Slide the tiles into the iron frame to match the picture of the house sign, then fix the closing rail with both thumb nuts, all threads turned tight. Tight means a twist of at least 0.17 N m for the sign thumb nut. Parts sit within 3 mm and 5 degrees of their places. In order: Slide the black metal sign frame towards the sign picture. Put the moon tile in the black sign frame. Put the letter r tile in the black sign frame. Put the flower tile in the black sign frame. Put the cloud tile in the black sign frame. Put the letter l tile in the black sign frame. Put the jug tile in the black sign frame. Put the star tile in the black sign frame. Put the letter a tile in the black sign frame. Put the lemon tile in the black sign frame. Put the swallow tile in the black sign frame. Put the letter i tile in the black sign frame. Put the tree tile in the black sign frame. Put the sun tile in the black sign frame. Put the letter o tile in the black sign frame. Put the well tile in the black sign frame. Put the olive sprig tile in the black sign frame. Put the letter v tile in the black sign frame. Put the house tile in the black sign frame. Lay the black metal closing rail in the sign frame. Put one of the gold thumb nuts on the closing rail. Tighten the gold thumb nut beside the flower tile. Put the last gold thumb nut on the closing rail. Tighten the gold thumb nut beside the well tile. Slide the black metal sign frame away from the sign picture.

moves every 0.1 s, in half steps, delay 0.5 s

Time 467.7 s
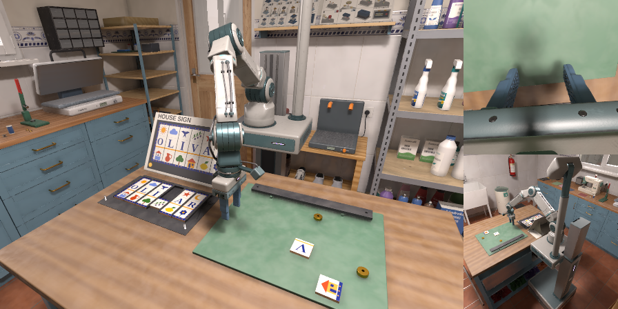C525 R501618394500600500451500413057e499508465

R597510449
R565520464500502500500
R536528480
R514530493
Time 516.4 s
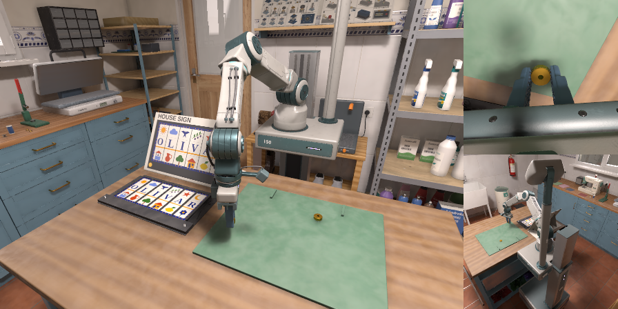C525 R485618390500600500510500400024e505515462

R469528513499482502500
R487528505
R497520503500498500500
R500510500
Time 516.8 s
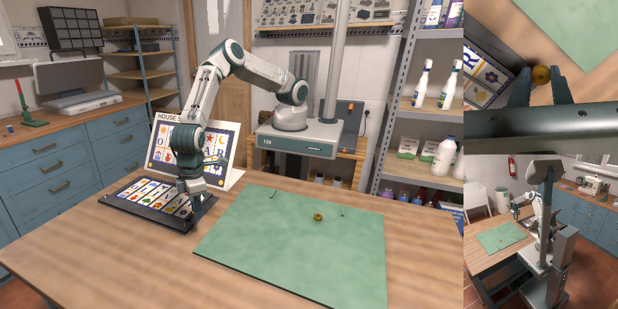C525 R466619398500600500543500410024e494520472

R500504500
hold
hold
hold
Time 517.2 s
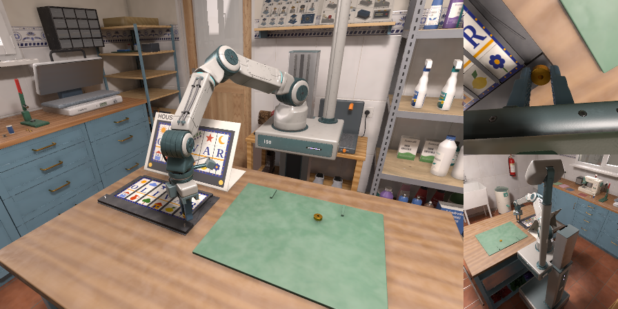C525 R462624400500600500551500414024e491524472

R498500499
R497502497
R495506496
R493508495
R493508495
R492508494
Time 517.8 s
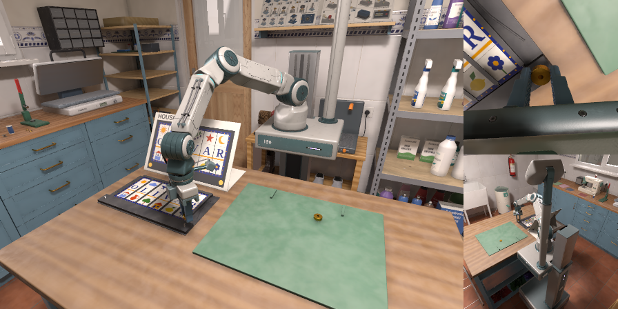C525 R462624400500600500551500414024e491525472

R493506495
R496508498
R498506499
R498508499
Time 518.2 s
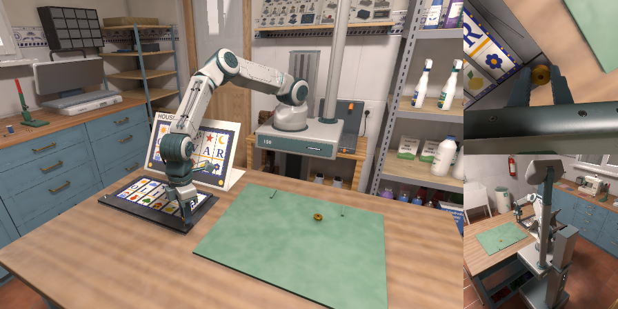C525 R461626399500600500551500414024e491527471

R498508499
R500508500
R502506501
hold
